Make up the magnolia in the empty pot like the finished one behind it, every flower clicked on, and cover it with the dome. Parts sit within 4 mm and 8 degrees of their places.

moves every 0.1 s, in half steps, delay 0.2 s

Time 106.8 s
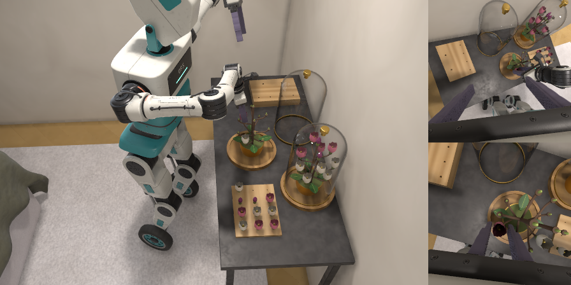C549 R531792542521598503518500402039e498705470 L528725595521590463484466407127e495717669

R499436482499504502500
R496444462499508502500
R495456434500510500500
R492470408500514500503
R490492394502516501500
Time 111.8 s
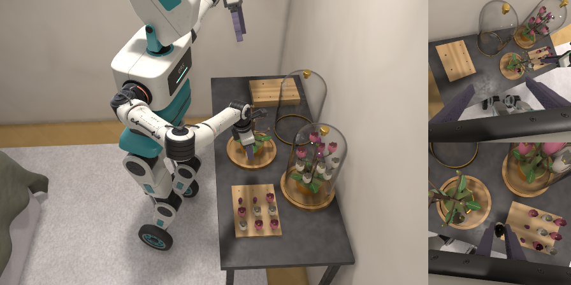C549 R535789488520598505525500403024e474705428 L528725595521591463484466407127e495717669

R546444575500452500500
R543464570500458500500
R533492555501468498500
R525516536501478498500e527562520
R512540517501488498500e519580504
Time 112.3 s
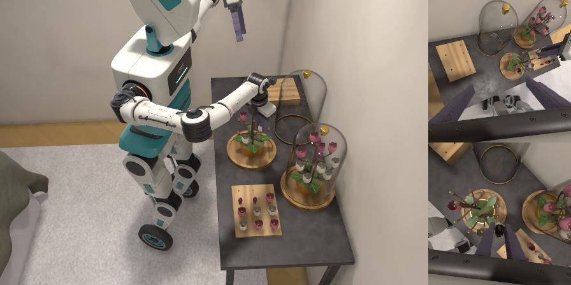C549 R547774509515598513565500424024e486702443 L528725595521591463484466407127e495717669

R505556504
R502548501
R499534502
R500516500
hold
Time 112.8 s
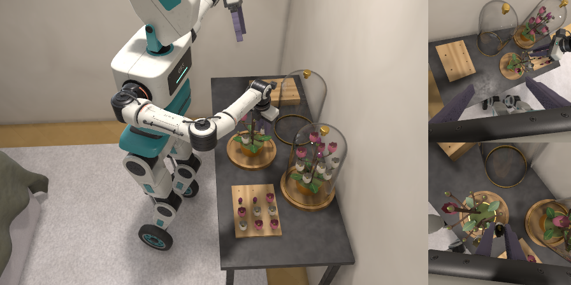C549 R549784512515598515571500430024e490715446 L528725595521590463484466407127e495717670

hold
R500500500
R500502500
R500506500
R500512500
R500516500
R502518501
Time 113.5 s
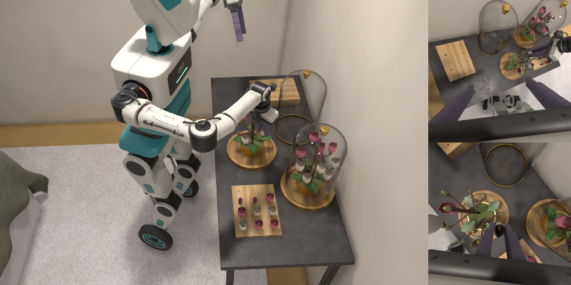C549 R549786512515598515571500429024e490716446 L528725595521590463484466407127e495717670

R502516501
R500516500
R498516499
R497520500
R500518500500500500505
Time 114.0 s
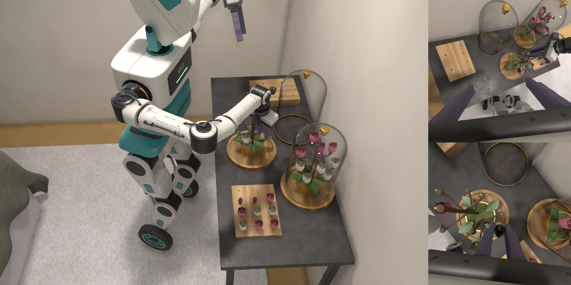C549 R550790512515598515571500429025e490718446 L528725595521590463484466407127e495717670

R500518500500500500505
R498518499500502500505
R497518500499500502505
R496518499499500502505
R496518499499500502505
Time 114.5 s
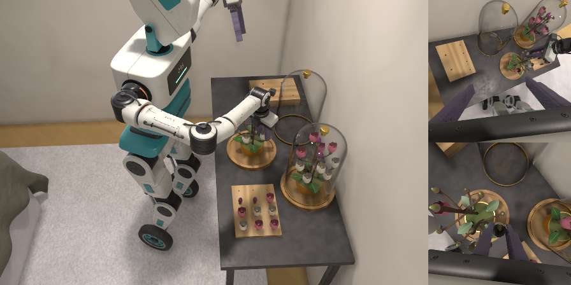C549 R550792512516598515571500429030e490719446 L528725595521590463484466407127e495717670

R496518499499500502505
hold
R496516499498500503505
hold
hold
R497508500499500502510
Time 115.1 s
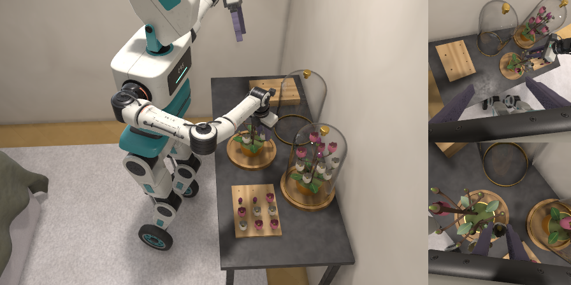C549 R550792512516598515571499429031e490719446 L528725595521590463484466407127e495717670

R498500499499500502508
hold
R502494501
R502498501
hold
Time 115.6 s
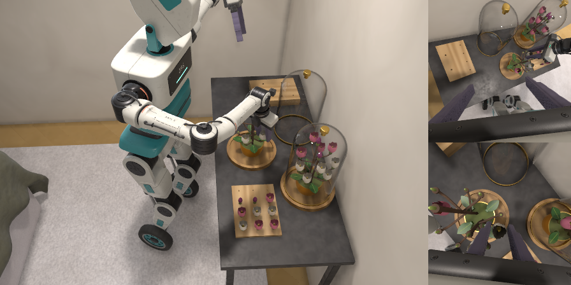C549 R550792512515598515571499429042e490719446 L528725595521590463484466407127e495717669

hold
hold
R500490500
R500474500
R500452497e500486500
R499438494e496494495
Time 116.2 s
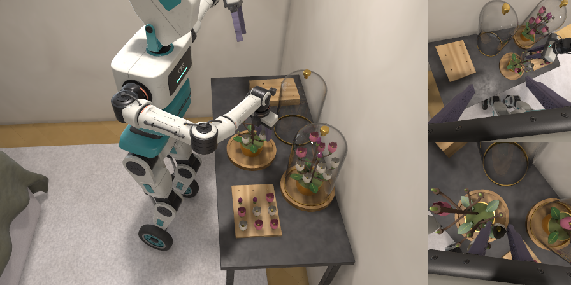C549 R550791512515598515571499429040e490719446 L528725595521590463484466407127e495717670

R503434480500506500500e494492491
R503440460499512502500e488480483
R504458435500518500500
R506478419502522501503
R507506408502524501500
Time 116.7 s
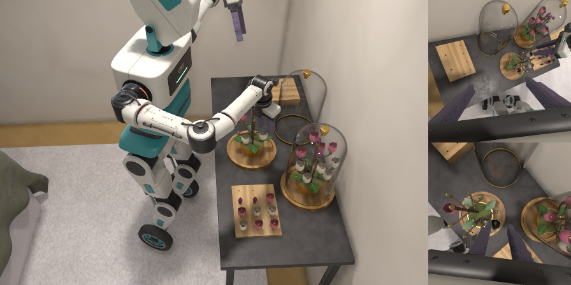C549 R551776507516598514568499426040e489715444 L528725595521590463484466407127e495717669

R507534405500526500500
R506554402499526502500
R508564403499528502500
R507576408498528499500
R505584416498528499503
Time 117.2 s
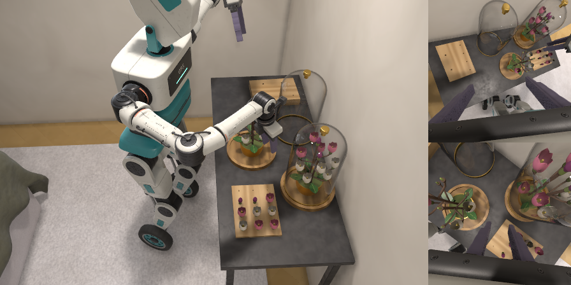C549 R552779483518598510549500413043e480717432 L528725595521590463484466407127e495718669

R503590427500528500500
R504590438500526500500
R503582452498522499500
R501568468498516499500
R502548484
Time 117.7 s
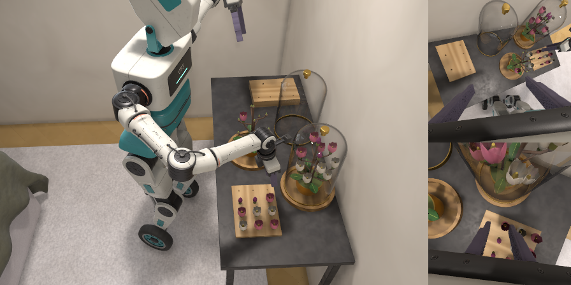C549 R554802461520598505524500403046e473728426 L528725595521590463484466407127e495718669

R502532494
R500516500500500500500
hold
hold
R500508500
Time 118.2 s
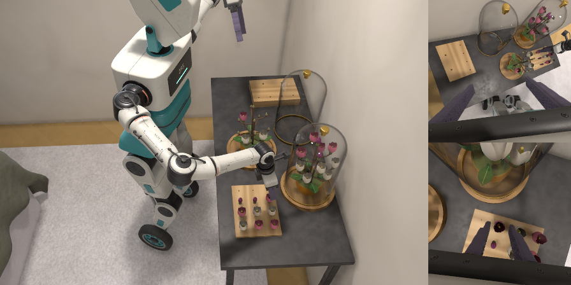C549 R554815456520598503517500401046e472733426 L528725595521590463484466407127e495718669

R500520500500500500496
R500536500
R500544500
R500538500
R498526499500500500496
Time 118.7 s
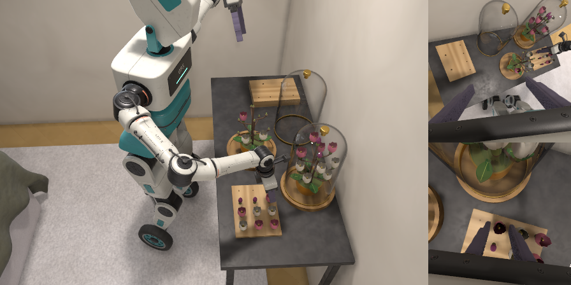C549 R554820456520598503517500401044e473735427 L528725595521590463484466407127e495718669

R500514500
R500506500500500500496
R500502500
R500502500500500500496
hold
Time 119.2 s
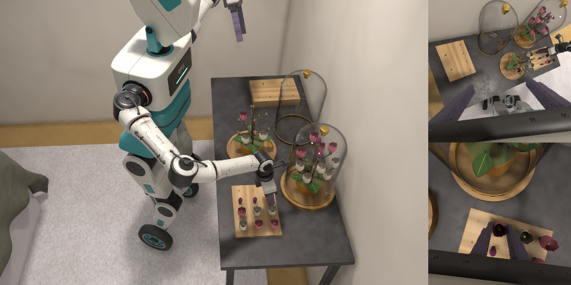C549 R554825456520598503517500401034e473739428 L528725595521590463484466407127e495718669

R500502500500500500496
hold
R500502500500500500496
R500500500
R500490500500500500496
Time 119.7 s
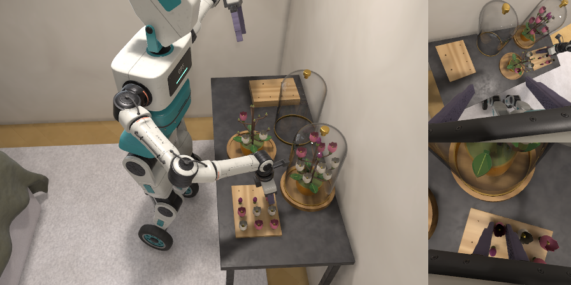C549 R554825456520598503517500401029e473739428 L528725595521590463484466407127e495718669

R500476500
R500454503500500500496
R500436507500500500505
R499426524e504458495
R498422546
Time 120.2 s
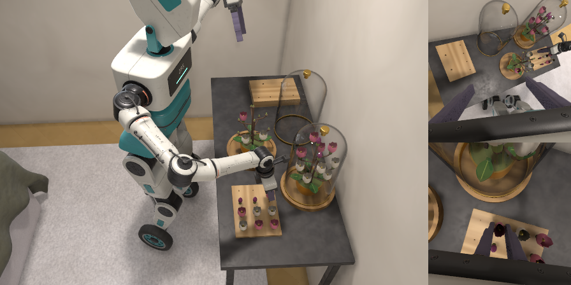C549 R554818457521598503517500401025e473736427 L528725595521590463484466407127e495718669

R495418564500500500505
R496414572
R495416579
R493420585
R495428589
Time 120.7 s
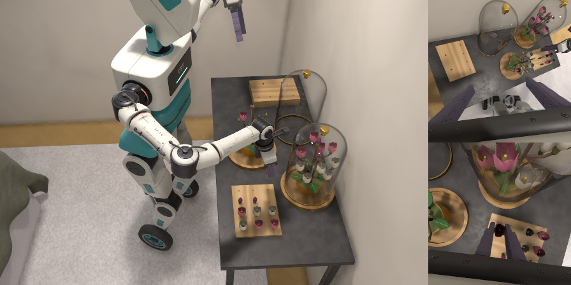C549 R553795472521598503517500401024e476725428 L528725595521590463484466407127e495717669

R494434594
R494440598
R492444600
R494444601
R493446602
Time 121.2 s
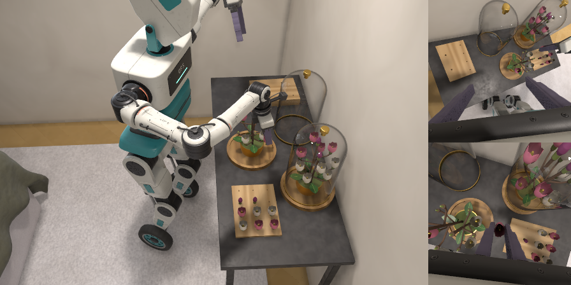C549 R551777497521598503517499401024e485715439 L528725595521591463484466407127e495717669

R494458608
R492472610
R495488606
R495504599
R495522579
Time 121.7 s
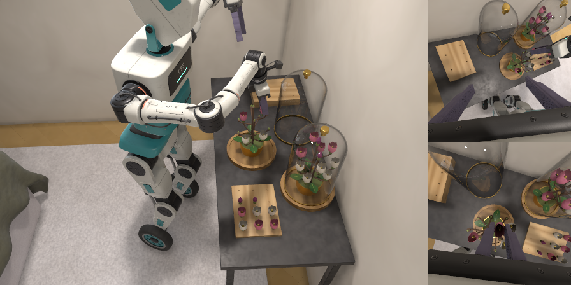C549 R549765527520598503517499401024e495708459 L528725595521591463484466407127e495717669

R496536555
R498552529
R499560512
R500548503
R500532500
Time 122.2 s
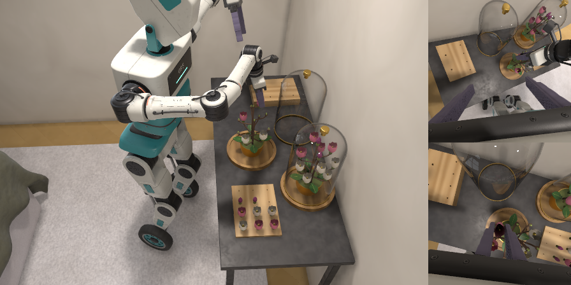C549 R548775543521598503517500401024e499710474 L528725595521590463484466407127e495717669

R500516500
R500504500500500500505
R500500500500500500505
R500500500500500500505
R500500500500500500505
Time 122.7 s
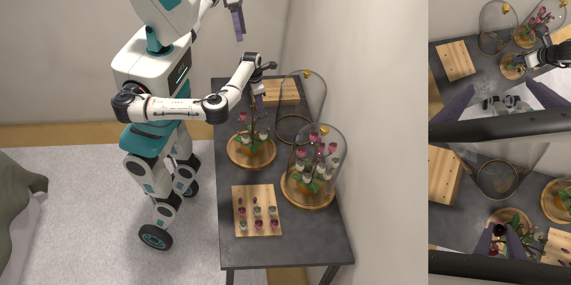C549 R548781543521598503517500401029e500714474 L528725595521590463484466407127e495717669

R498498499500500500505
R498498499500500500505
R500500500500500500505
hold
R500500500500498500505
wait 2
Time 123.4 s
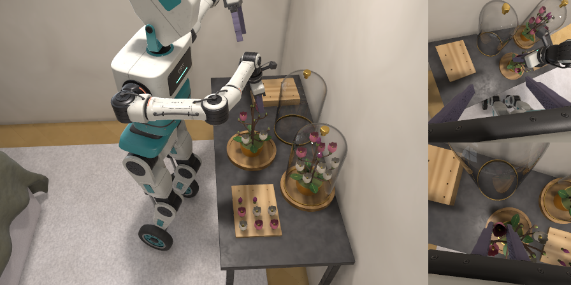C549 R548781543521598503517500401032e500714474 L528725595521590463484466407127e495717669

R502506501
R503512500
R500514500500502500505
R500516500
R500518500500500500500
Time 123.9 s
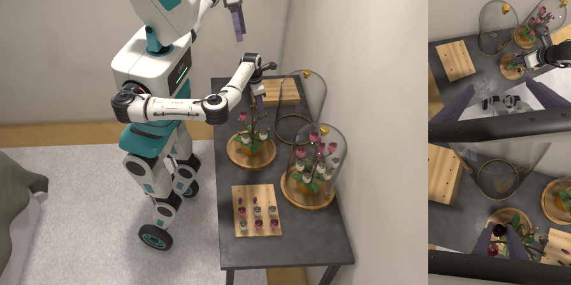C549 R548782543521598504518500402032e500715474 L528725595521590463484466407127e495717669

R500516500
R500516500
R500516500
R500514500
R498518499
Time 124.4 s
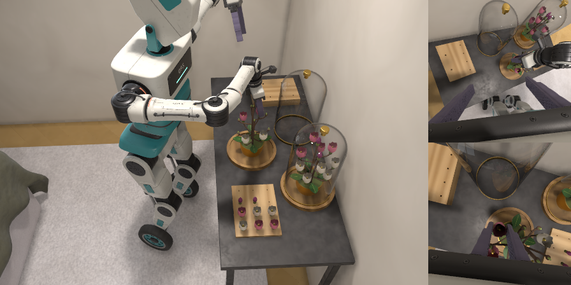C549 R548786543521598504517500401032e500717474 L528725595521590463484466407127e495717669

R498518499
hold
hold
R498508499499500502510
R500500500499500502507
hold
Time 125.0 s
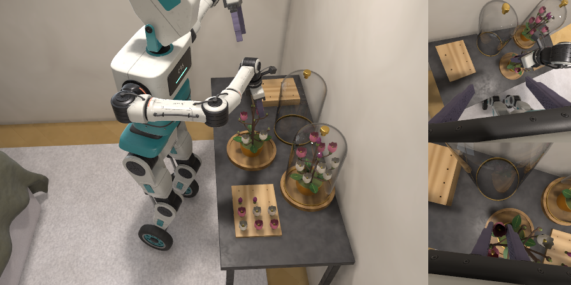C549 R549787543522598504517500401032e500717474 L528725595521590463484466407127e495717670

R500498500
hold
R500498500
hold
hold
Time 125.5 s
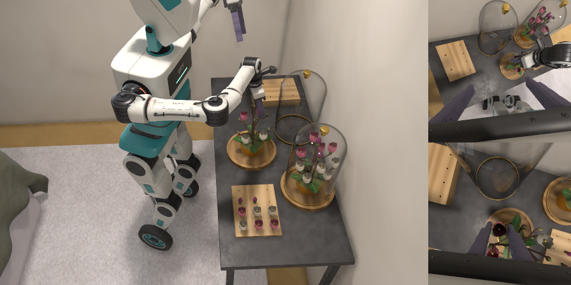C549 R549786543521598503517499401039e500717474 L528725595521590463484466407127e495717669

R500490500
R500474500
R500454500
R498436499
R499420494
R498414486
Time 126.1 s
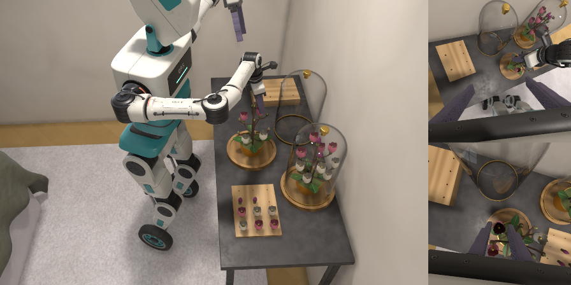C549 R549779543521598503517500401039e500714474 L528725595521590463484466407127e495717669

R497428468500502500500
R494448445500504500500
R493472417500508503500
R490492397500510503500
R490512390500510500500
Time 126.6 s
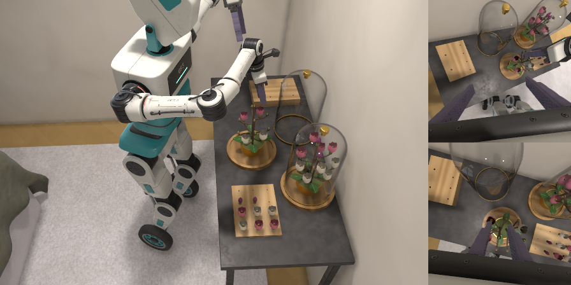C549 R547760533521598503515500401039e497704468 L528725595521590463484466407127e495717669

R490526390500510500503
R490540390499510502500
R490550394499510502500
R492554398499510502500
R492554398499510502500
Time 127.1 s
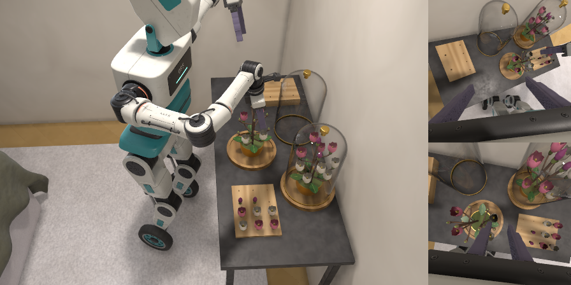C549 R545766503521598501505500400039e488708444 L528725595521590463484466407127e495717669

R492556398500510500500
R492556398500510500500
R492562401498510499500
R491566406498510499503
R490572410499510502500
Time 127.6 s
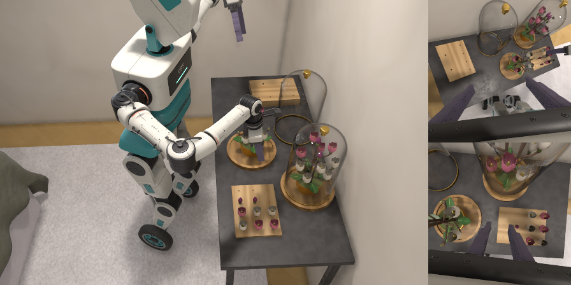C549 R543782475521598499496500400042e474717427 L528725595521590463484466407127e495717669

R492576414499510502500
R493580420500508500500
R494580425500508500500
R495568436498508499500
R496554449498508499500
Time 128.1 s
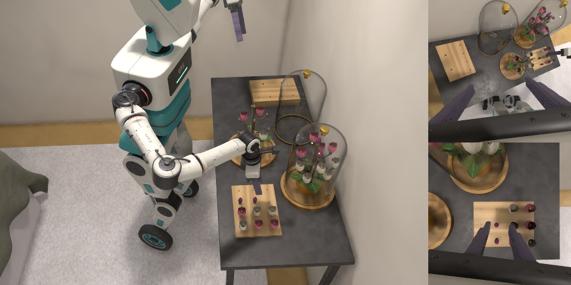C549 R540803451520598498487500401045e462726418 L528725595521590463484466407127e495717669

R497538465
R498524479
R499510492
R500504497500502500500
R500500500
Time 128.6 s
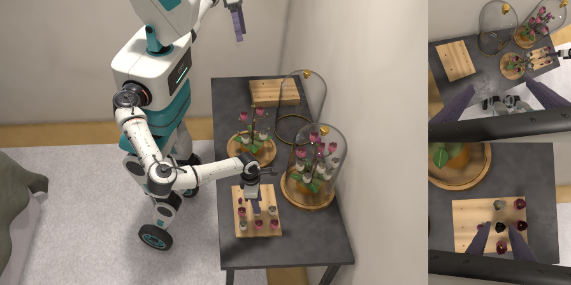C549 R540814441520598496483500401045e458732416 L528725595521590463484466407127e495717669

hold
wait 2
R500508500
R500520500500500500496
R500536500e506508505
R502544501500498500500
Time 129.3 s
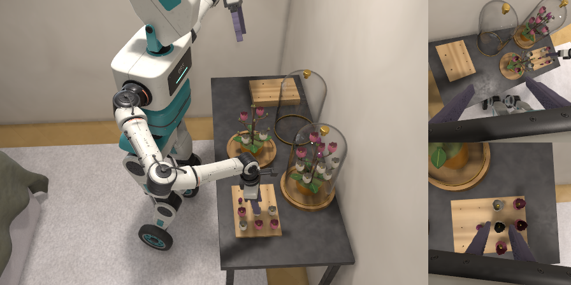C549 R540815441520598496482500402045e458732416 L528725595521590463484466407127e495717669

R500538500
R498526499500500500496
R501514498
R500506500498500499496
hold
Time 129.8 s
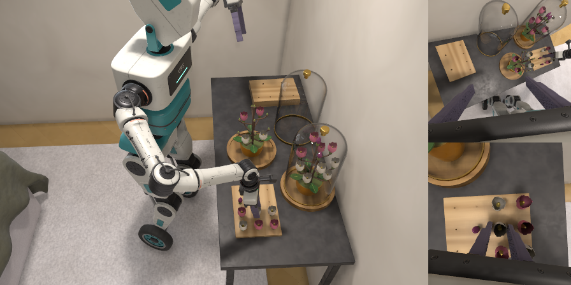C549 R540824441520598496483500401037e459735418 L528725595521590463484466407127e495717670

R499502502500500500496
R500502500
R500502500502500501496
hold
R500502500500500500496
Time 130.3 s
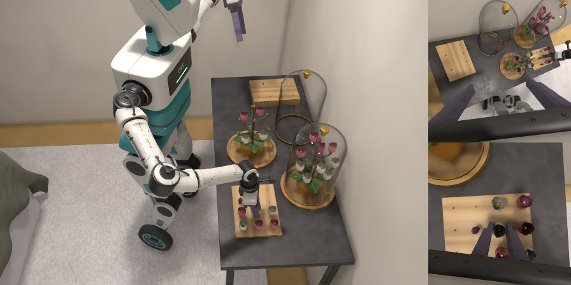C549 R540825441521598496483499402031e459736418 L528725595521590463484466407127e495717669

R500500500
R500490500500500500496
R500476500500500500505
R500456503
R498442509500500500505
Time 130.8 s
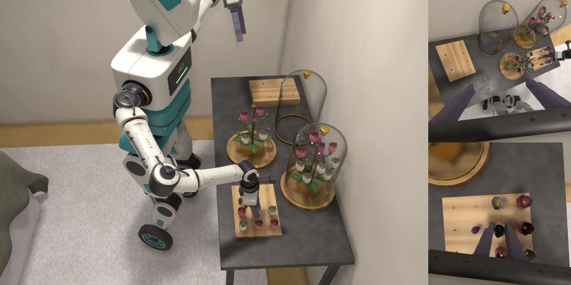C549 R540825441520598496483500401027e459735418 L528725595521590463484466407127e495717669

R494444528
R490450550
R486452572
R484450591
R482448600
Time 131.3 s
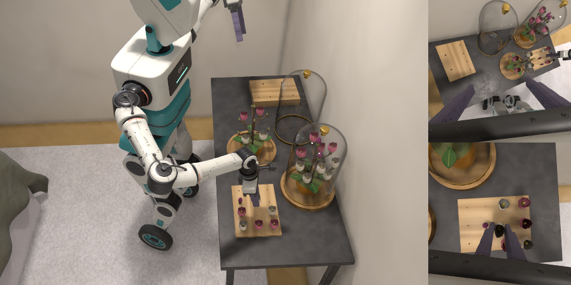C549 R538811447521598496483500401024e459730416 L528725595521590463484466407127e495717669

R480446603
R478446602
R478448602
R481446601e554470541
R480448603
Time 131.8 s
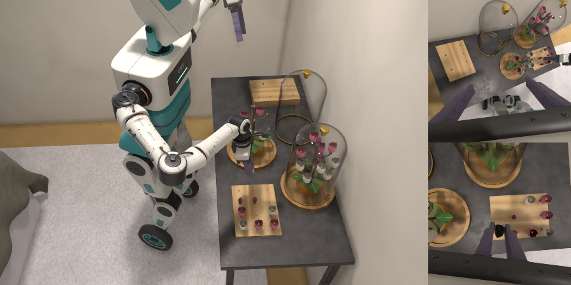C549 R533797473521598496483499402024e468725422 L528725595521591463484466407127e495717669

R480448603
R480448600
R482450594
R483456585
R487466568
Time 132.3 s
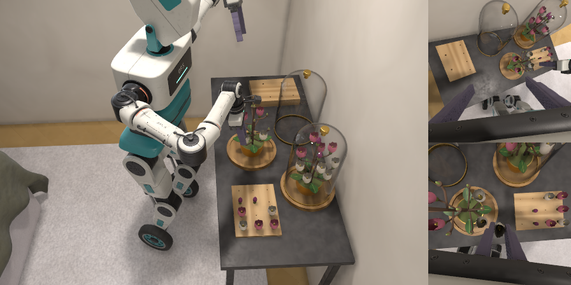C549 R527782501521598496483499402024e483717436 L528725595521591463484466407127e495717669

R490482550
R494508531
R498528516
R500534507
R500528503
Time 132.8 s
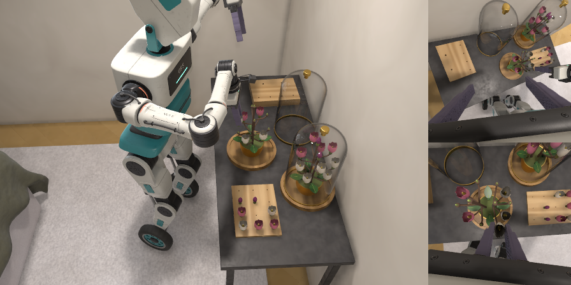C549 R524775518521598496483499402024e491713448 L528725595521590463484466407127e495717669

R500516500
hold
hold
hold
R500504500
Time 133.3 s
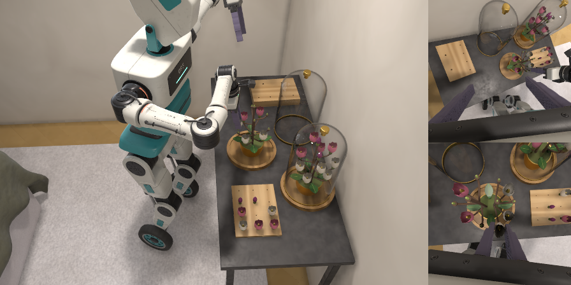C549 R524781519520598496483500401025e492716449 L528725595521590463484466407127e495717669

R501510498
R501516498
R501516498
R500516500
R500516500
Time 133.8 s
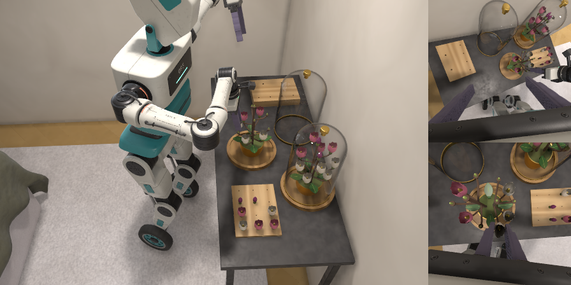C549 R524784519520598496483500401025e492717448 L528725595521590463484466407127e495717669

R500516500
R500520500
R500516500500500500505
R500516500500500500505
R500518500499500502505
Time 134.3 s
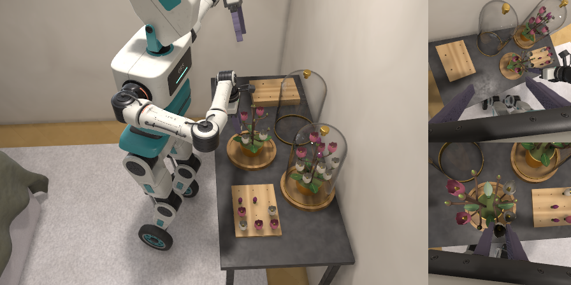C549 R524787519521598496483500402028e492719448 L528725595521590463484466407127e495717669

R500518500499500502505
R500518500500500503505
R500518500500500503505
hold
R500518500500498503505
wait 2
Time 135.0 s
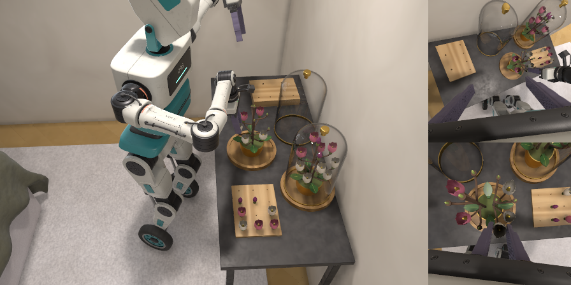C549 R524787519521598496482500402032e492719449 L528725595521590463484466407127e495717669

R500508500500500503510
R500502500500500503507
R502490501
hold
hold
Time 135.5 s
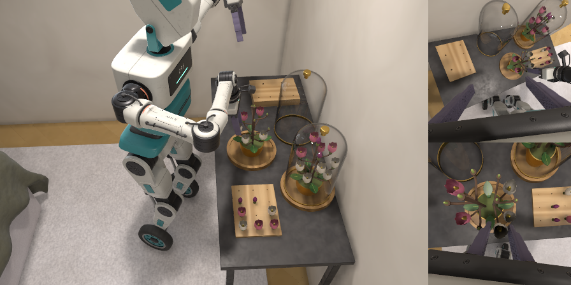C549 R524788519520598496483500402042e492720449 L529725595521591463484466407127e495717669

hold
hold
hold
R500488500
R500474500
R500454500
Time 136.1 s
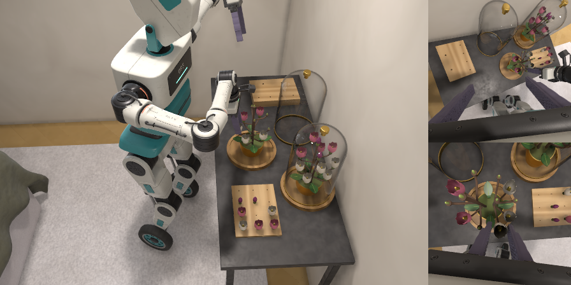C549 R524787519520598496483500402039e492719449 L528725595521590463484466407127e495717669

R501440498
R503438492
R504448485
R510474470
R518502453500500500503
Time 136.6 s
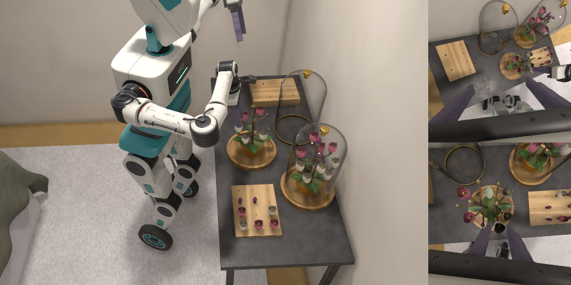C549 R525774518520598496483500402039e491712448 L528725595521590463484466407127e495717669

R527528435
R532546421
R534554413
R536558407
R537558405
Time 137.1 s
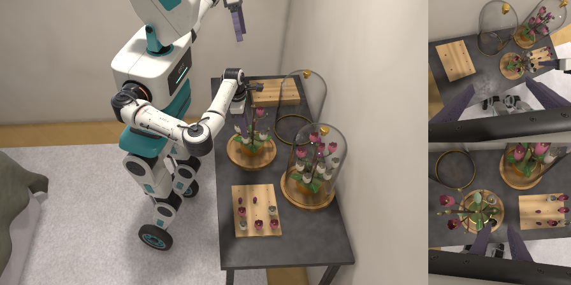C549 R530776504520598497483500401040e485715438 L528725595521590463484466407127e495717669

R537558405
R537558405
R537558405498500499503
R537558405
R537558405
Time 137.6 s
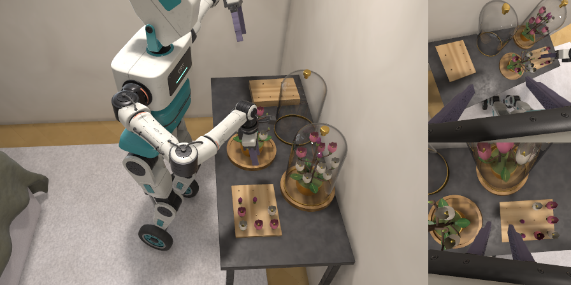C549 R540792478520598497483500401042e474723426 L528725595521590463484466407127e495717669

R537558405
R535554411
R529546425
R526536439
R517526458
